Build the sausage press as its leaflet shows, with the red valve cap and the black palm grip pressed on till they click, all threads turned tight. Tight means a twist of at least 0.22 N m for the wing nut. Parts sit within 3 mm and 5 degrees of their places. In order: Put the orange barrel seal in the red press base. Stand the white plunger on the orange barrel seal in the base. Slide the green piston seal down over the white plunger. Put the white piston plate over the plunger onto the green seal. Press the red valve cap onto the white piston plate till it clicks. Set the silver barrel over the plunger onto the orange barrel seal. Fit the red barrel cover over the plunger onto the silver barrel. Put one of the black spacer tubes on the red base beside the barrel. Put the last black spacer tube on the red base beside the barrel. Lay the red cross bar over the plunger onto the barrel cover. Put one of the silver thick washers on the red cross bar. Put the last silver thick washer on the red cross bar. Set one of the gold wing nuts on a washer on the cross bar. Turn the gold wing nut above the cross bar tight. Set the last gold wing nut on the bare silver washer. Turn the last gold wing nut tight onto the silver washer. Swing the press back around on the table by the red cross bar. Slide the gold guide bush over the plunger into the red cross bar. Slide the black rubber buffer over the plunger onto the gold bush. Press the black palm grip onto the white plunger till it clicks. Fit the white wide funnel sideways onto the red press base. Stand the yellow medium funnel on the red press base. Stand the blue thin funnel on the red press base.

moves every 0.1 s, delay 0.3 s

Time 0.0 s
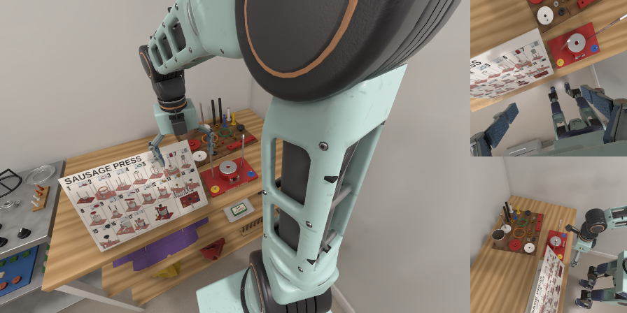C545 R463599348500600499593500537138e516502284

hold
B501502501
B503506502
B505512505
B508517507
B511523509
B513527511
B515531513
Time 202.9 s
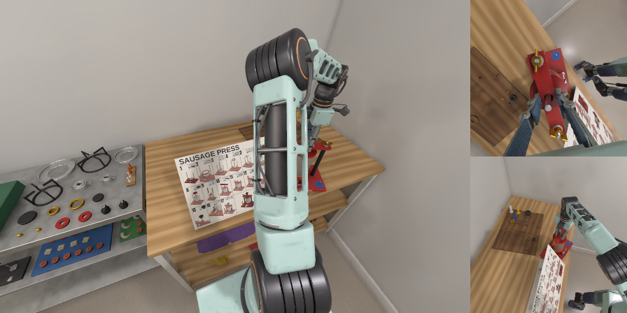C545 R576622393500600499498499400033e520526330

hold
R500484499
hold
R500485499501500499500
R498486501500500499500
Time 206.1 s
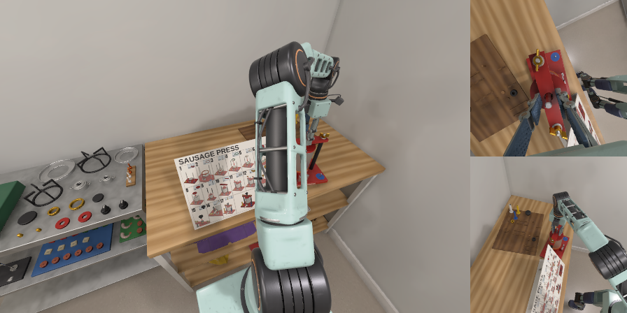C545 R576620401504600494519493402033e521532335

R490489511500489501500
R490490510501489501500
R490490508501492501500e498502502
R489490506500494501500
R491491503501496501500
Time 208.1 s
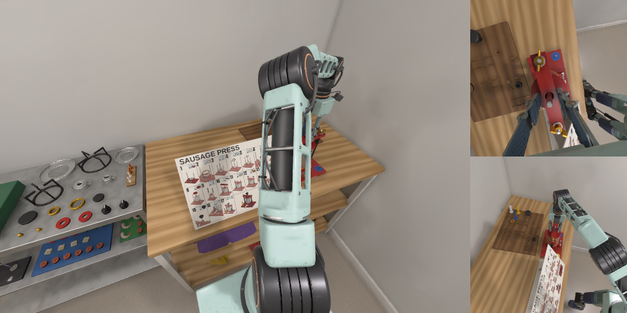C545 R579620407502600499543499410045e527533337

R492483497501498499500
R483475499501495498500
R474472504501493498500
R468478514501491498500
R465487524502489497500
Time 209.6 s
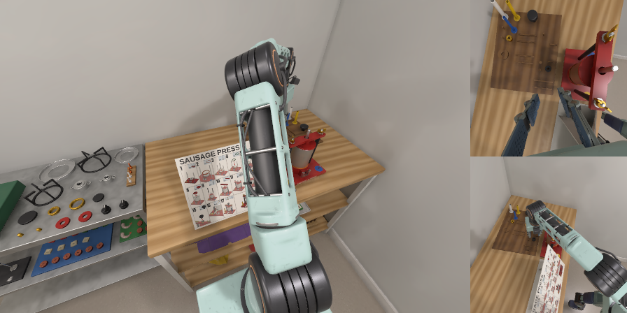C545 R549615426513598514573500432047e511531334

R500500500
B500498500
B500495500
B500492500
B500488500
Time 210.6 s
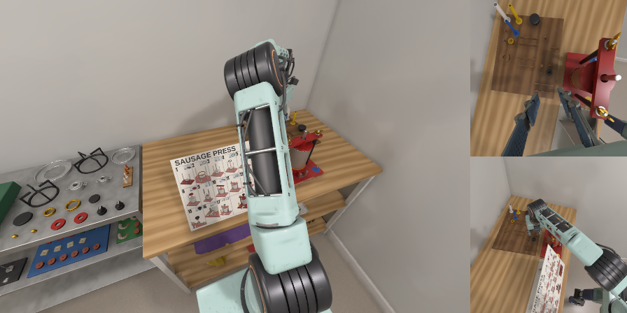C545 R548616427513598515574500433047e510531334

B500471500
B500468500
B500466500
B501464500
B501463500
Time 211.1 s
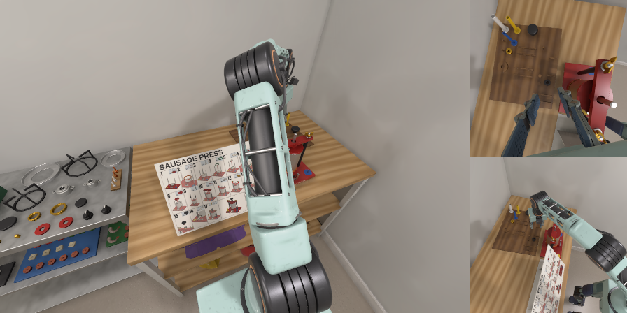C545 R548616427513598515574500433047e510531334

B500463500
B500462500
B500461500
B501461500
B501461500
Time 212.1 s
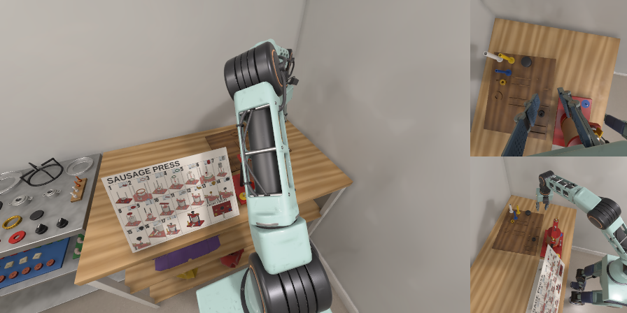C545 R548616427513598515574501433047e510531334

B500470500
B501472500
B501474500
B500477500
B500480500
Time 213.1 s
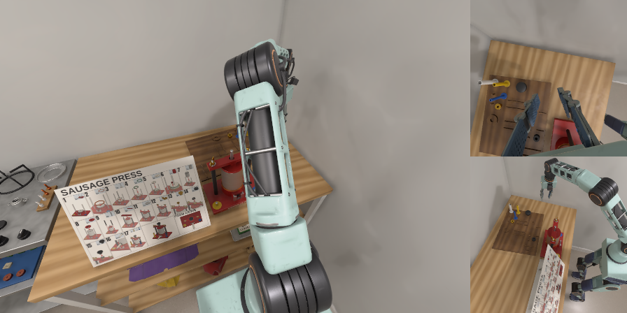C545 R548616427513598515574501433047e511531335

hold
hold
hold
hold
R496491503501497499500
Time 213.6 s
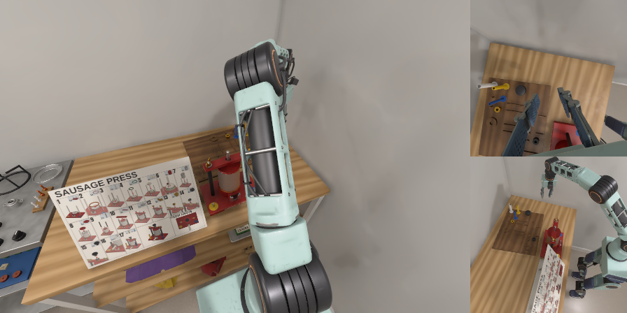C545 R548616427513598515574501433047e510531334

R489482508502493498500
R477482516503489497500
R467489525504486497500
R462500530506486497500
R461509530506486496500
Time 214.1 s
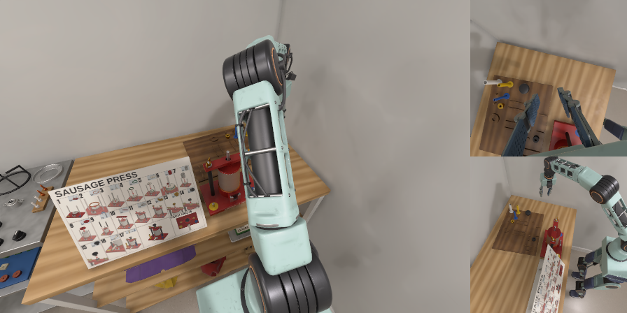C545 R545611429514597518579500438047e510530333

R461516529507486496500
R462521528507486497500
R464525527507486498500
R464526527508486498500
R464526526508487498500
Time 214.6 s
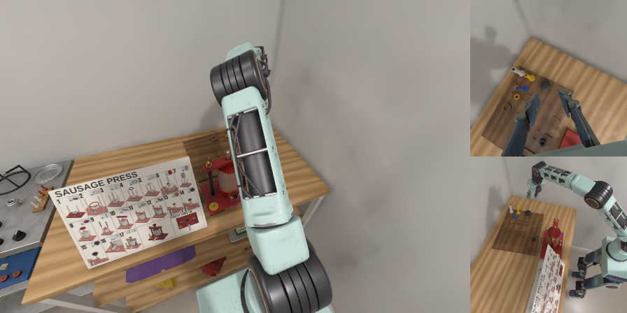C545 R524614444513594532592500461047e504534336

R464527525507487499500
R464529525506487500500
R466530524506488500500
R468529521507489500500
R470528518507490500500
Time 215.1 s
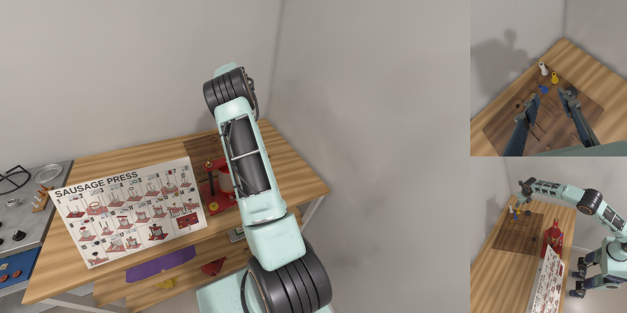C545 R506627457508589545599500483047e498543340

R478522513506493500500
R486515508505496501500
R493507503
R499502501
R500500500500500500500
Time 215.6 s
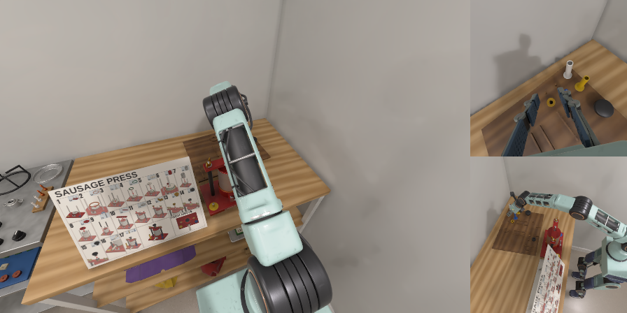C545 R490642467499584555600500502047e496555346

hold
R500502500
R501510499
R502520498500499500500
R502529499
R500533500
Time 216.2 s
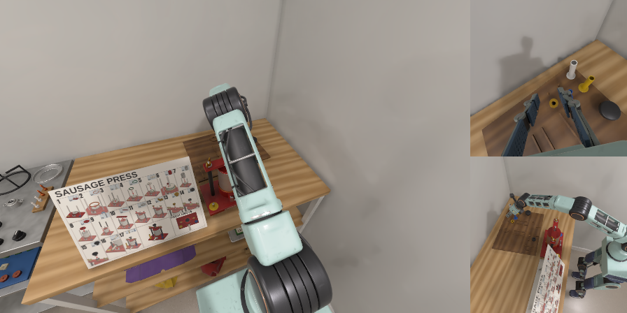C545 R488644468498582557600500504047e495556346

R499528500
R500520500
R501509500
R500503500
hold
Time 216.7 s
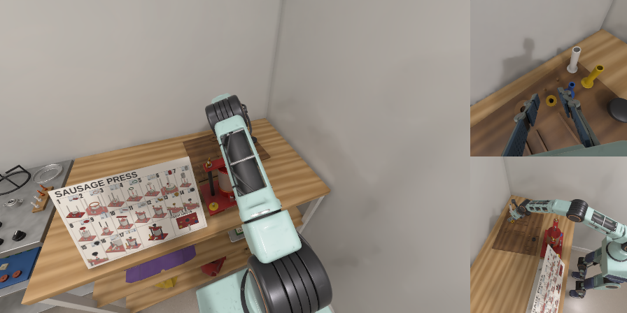C545 R488658468497582557600500504047e496562349

hold
R500506499
R500512499
R500513499
R500509500
R500505500
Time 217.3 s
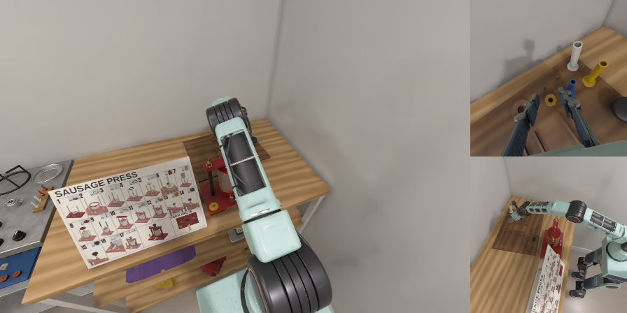C545 R488662468497582557600500504047e496564350

hold
R500501500
R500500500500500500474
hold
hold
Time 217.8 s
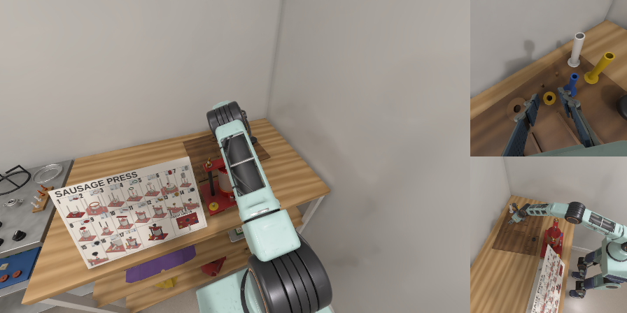C545 R488666467497582557600500504047e496567350

hold
hold
hold
hold
hold
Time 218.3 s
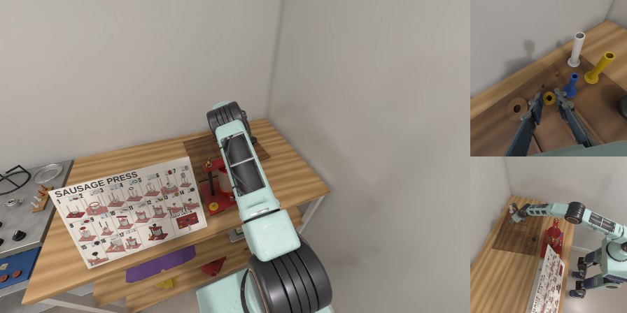C545 R488666467497582557600501504029e496567350

R500489496500496500500
R500476491500491500500
R501464485499487500500
R501461480499483500500e529458489
R501461475499481500500e535457485
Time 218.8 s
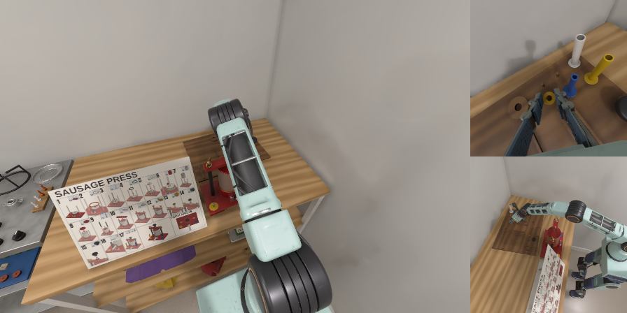C545 R489663466495582557600500508029e497565350

R501462471499481500500
R502464468499481501500
R502466465500480501500
R503468464500480501500
R503468463499481500500
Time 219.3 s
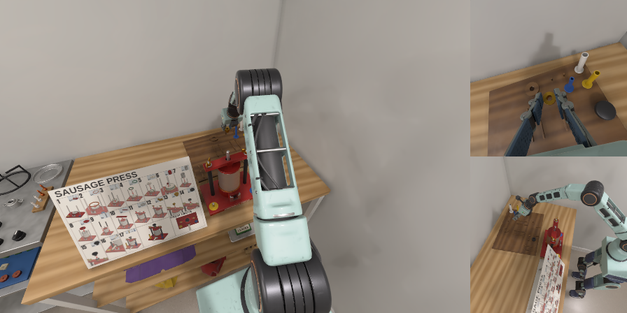C545 R489643454478582552592500539029e513542343

R503470462499481500500
R503472460499480500500
R503474460499480500500
R503475459499481500500
R504477458499481500500
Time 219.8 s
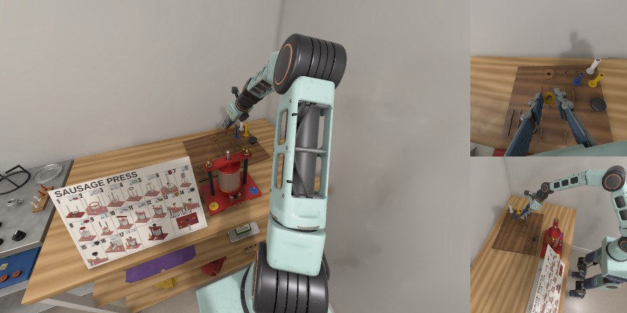C545 R491625434461582542573500569029e531526331

R504478457499480500500
R504480457498480501500
R503482457498481501500
R502483457499480500500
R502483457500480500500
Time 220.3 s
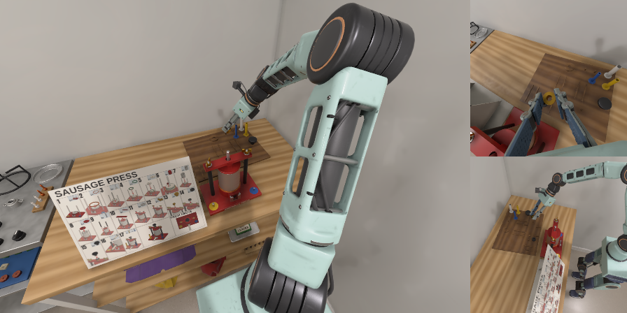C545 R493613412449582526544499590029e541517317

R502485458499480500500
R502487458499481501500
R502489457499481501500
R502491458499481501500
R502495464499484501500
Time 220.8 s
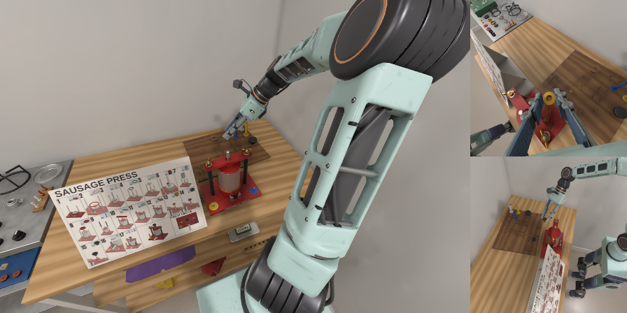C545 R494604389444582506510499599029e543511306

R502499475499489501500
R501500486
hold
hold
hold
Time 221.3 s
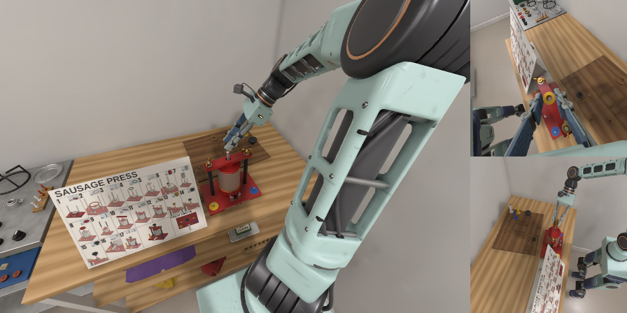C545 R495601371443581491484499599029e542508298

R499504502499500501500
R498509504499500502500
R499510503499500502500
R500508501
R500505500
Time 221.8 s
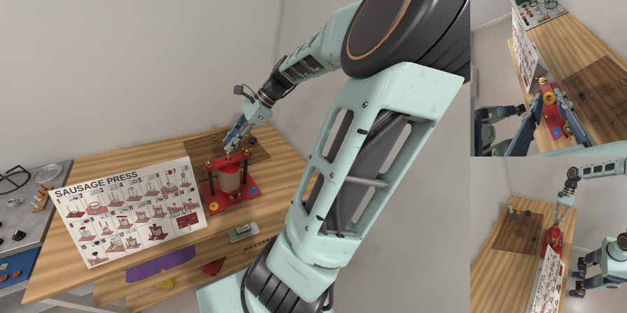C545 R495602371442581490483500599029e542508299

hold
hold
hold
R500509500
R500518500
R500520500
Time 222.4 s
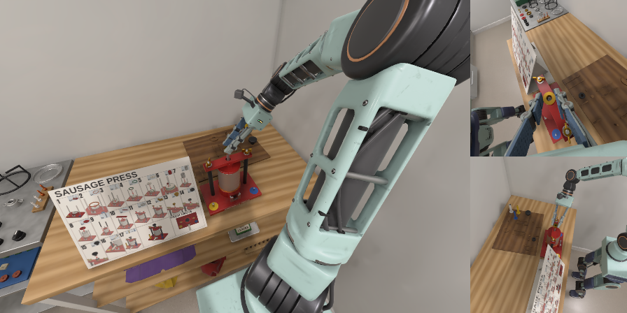C545 R495605372441580489483501599029e544509301

R500516500
R500512500
R500510500
R501508500
R500507500
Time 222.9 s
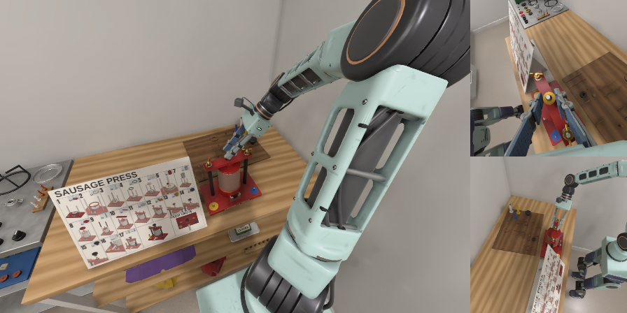C545 R495613372441580489483501599029e546511304

R500504500
hold
hold
R500501500500500500510
hold
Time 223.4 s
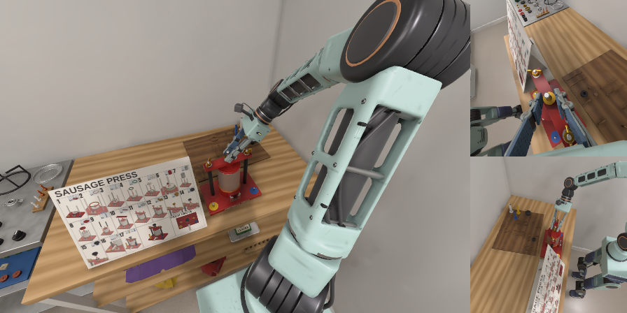C545 R495616372441580489483501599029e547513306

R500501500
hold
R500494500
R500482501500500499500
R497472508501500497500
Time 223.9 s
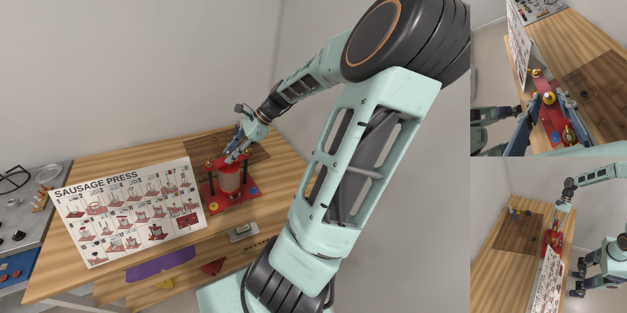C545 R495617372441580489483501599039e547513306

R493467519501501494500
R487478530501504492503
R482497538501507491500
R481517539501509491500
R484533534501510490500
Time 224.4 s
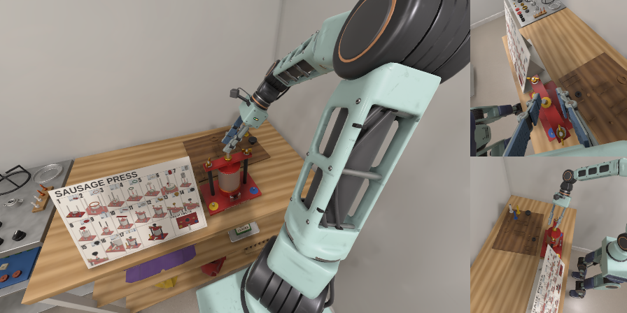C545 R493605378446584491485500599039e543510304

R487543527501510488500
R490549521501508487500
R493551516501507487500
R496552513500506487500
R496552512500506487500
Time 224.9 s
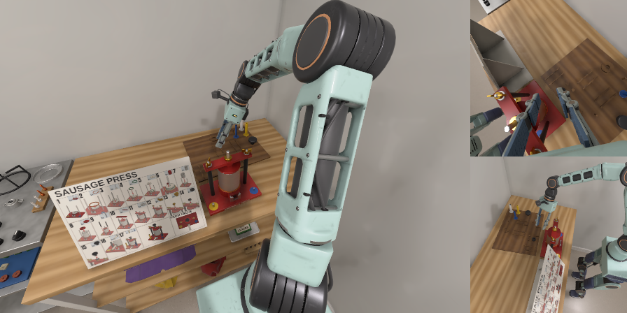C545 R485616394461592498500501600042e535516318

R496553512500506487500
R497552511499506487500
R498550511499507488500
R498542509499507490500
R498531506500506493500
